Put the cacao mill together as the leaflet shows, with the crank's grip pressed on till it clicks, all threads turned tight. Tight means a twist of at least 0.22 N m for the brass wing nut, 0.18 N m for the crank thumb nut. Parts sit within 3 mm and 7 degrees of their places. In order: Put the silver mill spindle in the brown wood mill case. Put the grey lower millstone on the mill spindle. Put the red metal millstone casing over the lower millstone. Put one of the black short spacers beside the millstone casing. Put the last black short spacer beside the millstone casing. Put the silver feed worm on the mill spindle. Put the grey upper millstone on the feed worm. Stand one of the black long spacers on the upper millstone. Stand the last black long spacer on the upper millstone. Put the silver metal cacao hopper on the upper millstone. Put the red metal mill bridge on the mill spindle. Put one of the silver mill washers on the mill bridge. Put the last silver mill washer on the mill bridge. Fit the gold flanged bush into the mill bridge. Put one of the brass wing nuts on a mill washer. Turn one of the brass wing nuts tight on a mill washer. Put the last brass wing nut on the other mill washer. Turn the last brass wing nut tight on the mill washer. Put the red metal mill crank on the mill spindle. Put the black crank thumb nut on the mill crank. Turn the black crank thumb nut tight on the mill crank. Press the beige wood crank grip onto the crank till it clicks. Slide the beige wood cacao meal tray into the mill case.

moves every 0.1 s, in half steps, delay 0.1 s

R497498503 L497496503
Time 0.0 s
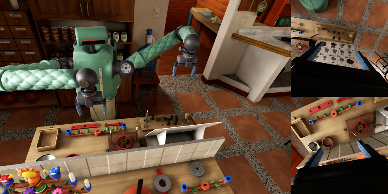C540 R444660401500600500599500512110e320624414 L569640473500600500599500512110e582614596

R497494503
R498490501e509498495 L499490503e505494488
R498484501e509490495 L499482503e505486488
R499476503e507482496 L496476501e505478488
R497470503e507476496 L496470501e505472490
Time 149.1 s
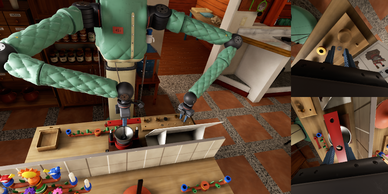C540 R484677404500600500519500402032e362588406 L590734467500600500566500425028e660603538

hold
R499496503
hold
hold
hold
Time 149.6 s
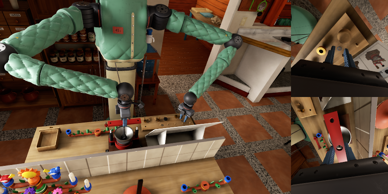C540 R484677404500600500519500402032e362588406 L590734467500600500566500425028e660603539

R495494504
hold
hold
R496496501
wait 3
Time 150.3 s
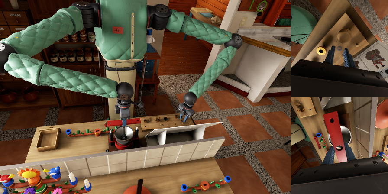C540 R483677404500600500519500402032e361588406 L590734467500600500566500425028e660603538

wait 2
R499518503
R499538503
R497548503
R498538501
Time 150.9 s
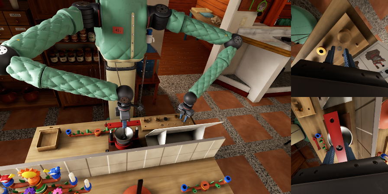C540 R484684404500600500519500402032e362592406 L590734467500600500566500425028e660603538

R497524503
R497506503
hold
hold
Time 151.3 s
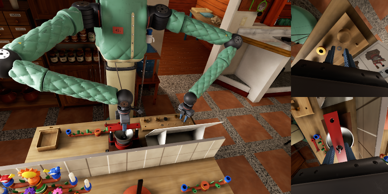C540 R483687404500600500519500402032e363594406 L590734467500600500566500425028e660603538

R499498503
R498502501
R498506501
R496508501e511504496
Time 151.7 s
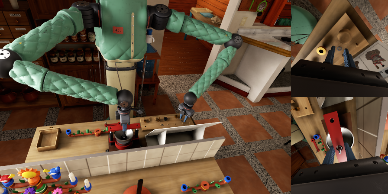C540 R484688404500600500519500402032e363595406 L590734467500600500566500425028e660603538

R497508503
R499506503
R499506503
R498508501
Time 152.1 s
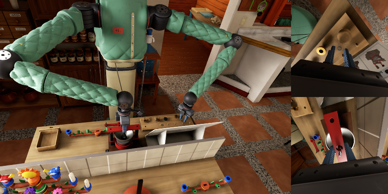C540 R483691404500600500519500402032e364595406 L590734467500600500566500425028e660603539

R498508501
R499508503
R497506503
R497508503
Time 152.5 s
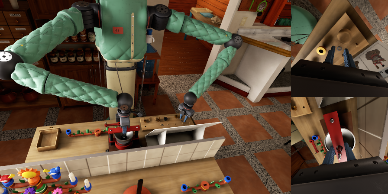C540 R483693404500600500519500402032e364597406 L590734467500600500566500425028e660603539

R498508501
R498508501
R498508501
R498496501
